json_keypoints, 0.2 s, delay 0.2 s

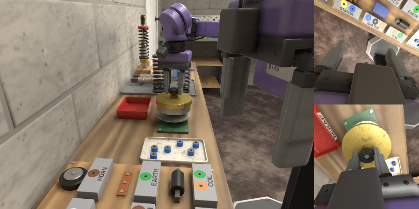R 417 -142 121, 0 0 -100, -89 46 0, 33. L 451 329 241, 0 1 -100, 0 -100 -1, 94. Base. Camera 592 517 352, -16 -91 -38, -98 18 -1
{"right": {"points": [417.5, -142.2, 240.7, 440.9, -154.7, 120.8, 394.1, -130.1, 120.7]}, "left": {"points": [451.0, 328.4, 360.7, 450.9, 272.0, 240.4, 451.1, 386.0, 241.0]}, "base": [0.0, 0.0, 0.000]}

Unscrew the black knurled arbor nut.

{"right": {"points": [416.7, -142.2, 241.6, 437.4, -169.2, 121.7, 395.8, -115.6, 121.6]}, "left": {"points": [451.1, 328.5, 360.7, 451.0, 272.1, 240.5, 451.3, 386.1, 241.0]}}
